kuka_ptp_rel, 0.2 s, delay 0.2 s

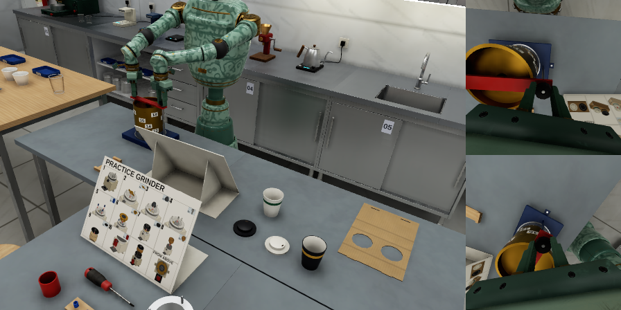R joints 73 5 -63 46 96 -114 -58, 590 -97 233, 0 0 -100, -76 -65 0, 28. L joints 81 6 -83 43 110 -103 60, 591 91 233, -1 0 -100, 17 99 0, 29. Torso joints 434. Base. Camera 1790 1215 939, -73 -43 -52, -54 84 5

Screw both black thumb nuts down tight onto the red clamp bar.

R: PTP_REL {A1 0.15, A2 -0.06, A3 -0.50, A4 -0.45, A5 0.13, A6 0.61, A7 21.97}
R: GRIP(0.0)
L: PTP_REL {A1 0.22, A2 -0.30, A3 -0.57, A4 -0.49, A5 0.26, A6 0.39, A7 -22.77}
L: GRIP(18.8)
